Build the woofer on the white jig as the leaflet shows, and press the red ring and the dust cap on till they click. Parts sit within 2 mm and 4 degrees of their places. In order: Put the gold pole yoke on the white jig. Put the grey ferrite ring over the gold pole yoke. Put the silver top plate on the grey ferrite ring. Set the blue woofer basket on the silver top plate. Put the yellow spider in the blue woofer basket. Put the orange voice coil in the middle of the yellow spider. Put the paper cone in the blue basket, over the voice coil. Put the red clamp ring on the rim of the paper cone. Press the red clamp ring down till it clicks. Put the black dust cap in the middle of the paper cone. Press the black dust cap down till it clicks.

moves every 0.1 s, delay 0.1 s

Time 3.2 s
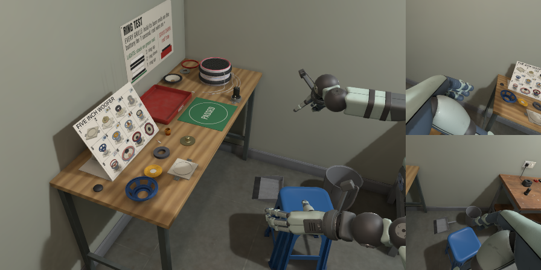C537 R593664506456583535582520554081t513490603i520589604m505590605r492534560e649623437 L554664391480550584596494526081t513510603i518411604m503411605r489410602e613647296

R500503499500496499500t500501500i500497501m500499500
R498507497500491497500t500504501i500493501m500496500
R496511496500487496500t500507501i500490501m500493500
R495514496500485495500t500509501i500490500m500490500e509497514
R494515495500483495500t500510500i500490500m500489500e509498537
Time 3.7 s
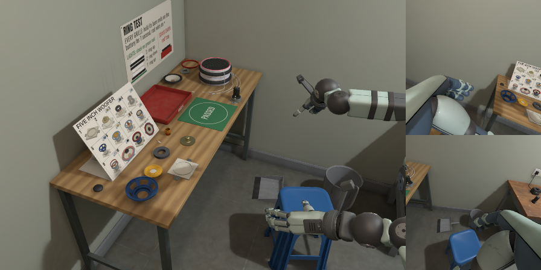C537 R591668504455585529574516566074t513495604i520580606m505584605r492534556e651622438 L554664391480550585596494526081t513510603i518411604m503411605r489410602e613647296

R494515495500483494500t500511500i500490500m500489500e508500546
R495514496500483494500t500511500i500496500m500489500e506502539
R494515495500482494500t500506500i500496500m500495500e505503528
R494515494500482494500t500505500i500497500m500495500e504504521
R494514494500483494500t500506500r500500499e502504517
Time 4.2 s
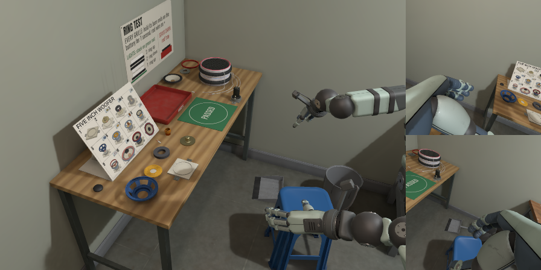C537 R587677501458590515550509586048t513509605i520569606m505570605r492534556e656622456 L554664391480550584596494526081t513510603i518411604m503411605r489410602e613647297

R494515494500483494500t502526495i499488498m500487497r500500498e502503514
R494516494500482494500t500501500i500499500m500499500r499500500e501503512
R494515494500482495500
R494515494501483495500r500500501
R493515494501483495500
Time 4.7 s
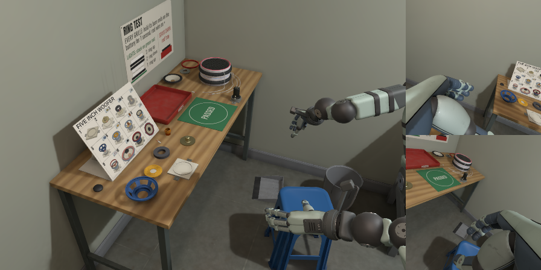C537 R583685497466594503519504598038t513515604i520566605m505566605r491534555e658624464 L554664391480550584596494526081t513510603i518411604m503411605r489410602e613647297

R493515494501483494500
R493515494502482495500
R493516494502482495500
R494515494502483495500
R494515494502483495500
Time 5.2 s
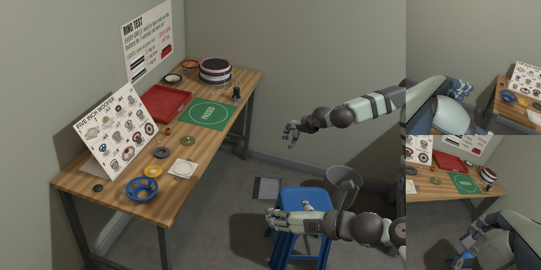C537 R579694494477597496486501599041t513513605i520566606m505567605r492534556e657625468 L554664391480550584596494526081t513510603i518411604m503411605r489410602e613647297

R493515493503482496500
R493516493503482496500
R494516493503483496500
R494515493504483496500
R493515493504482496500
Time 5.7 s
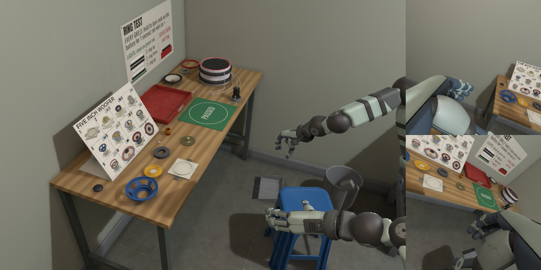C537 R575703490487599496454498589041t513513605i520566606m505567605r492534556e655627472 L554664391480550584596494526081t513510603i518411604m503411605r489410602e613647297

R493516493504482496500
R494516493504483497500
R494515493504483497500
R494515493504482497500
R493515493504482498500
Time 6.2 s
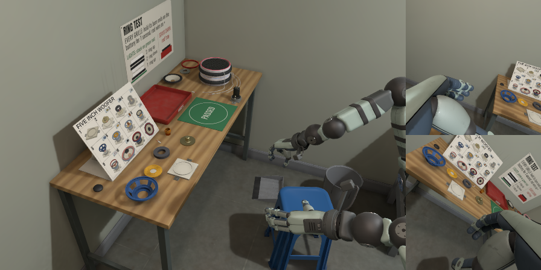C537 R571712487495600501427495569041t513513605i520566606m505567605r492534556e652630475 L554664391480550584596494526081t513510603i518411604m503411605r489410602e613647297

R493516493505482498500
R494516493505483498500
R494516492505483498500
R494515492505482498500
R494515493505482499500
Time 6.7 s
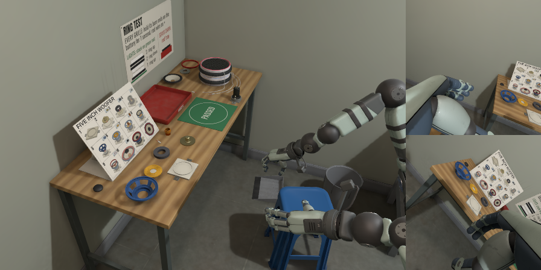C537 R567721483498600509409494540041t513513605i520566606m505567605r492534556e648633478 L554664391480550584596494526081t513510603i518411604m503411605r489410602e613647297

R494515493506483499500
R495515493506483499500
R494515493506483500500
R494515493505483500500e491512510
R495516493505482500500
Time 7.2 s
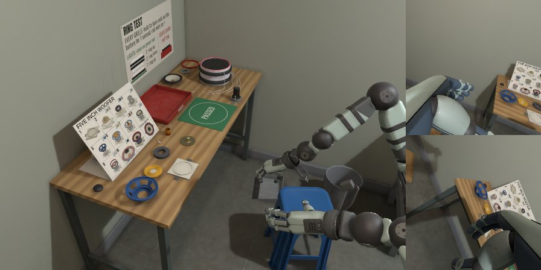C537 R563730480495598519400493507041t513513605i520566606m505567605r492534556e643637481 L554664391480550584596494526081t513510603i518411604m503411605r489410602e613647297

R495516493506482500500
R495515493506483501500
R494515492506483501500
R494515493506482501500
R495515493506482500500
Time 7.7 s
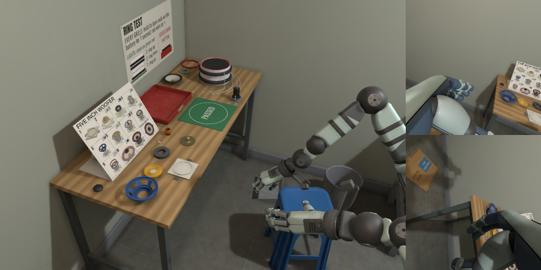C537 R559739476487595527404494474041t513513605i520566606m505567605r492534556e638643485 L554664391480550584596494526081t513510603i518411604m503411605r489410602e613647297

R496515493506483500500
R495515493506483501500
R495514494506484501500
R496511495504487500500
R498508496503490500500
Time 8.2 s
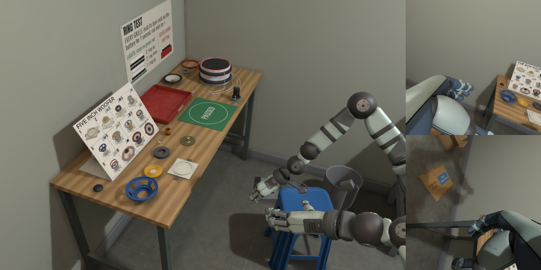C537 R556747473477592532417499445041t513513605i520566606m505567605r492534556e633649486 L554664391480550584596494526081t513510603i518411604m503411605r489410602e613647296

R500504498
hold
hold
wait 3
R501498500
hold
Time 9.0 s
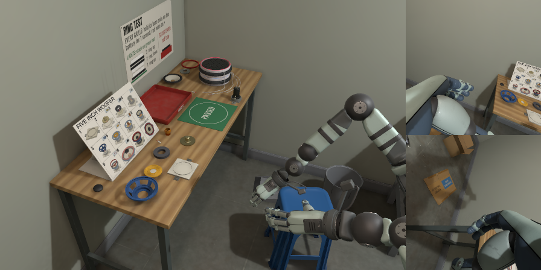C537 R555749472475591532420500439041t513513605i520566606m505567605r492534556e631651486 L554664391480550584596494526081t513510603i518411604m503411605r489410602e613647296

hold
hold
B501500499
B505499498
B510498496
R500500500500499500500 B516497493
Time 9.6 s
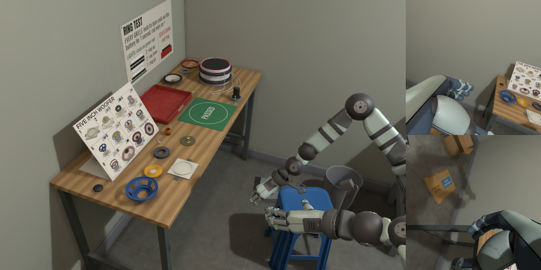C537 R555748473475591533420500440041t513513605i520566606m505567605r492534556e631651486 L553664392480549585596495526081t513510603i518411604m503411605r489410602e612647297

B521497491
B526496489
B530495487
B534494484
B538493483
